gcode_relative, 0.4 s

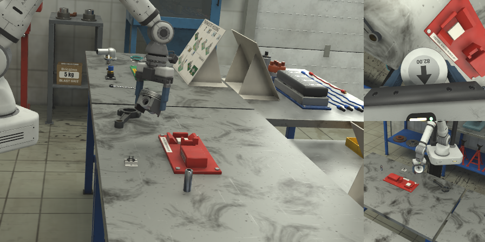R 416 -318 124, -12 -2 -99, 15 -99 0, 82. Base. Camera -865 -1432 584, 76 58 -29, 63 -77 9

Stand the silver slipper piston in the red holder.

G91 G1 X22.8 Y-35.7 Z9.8 A-5.0 B24.8 C16.1 S71.8
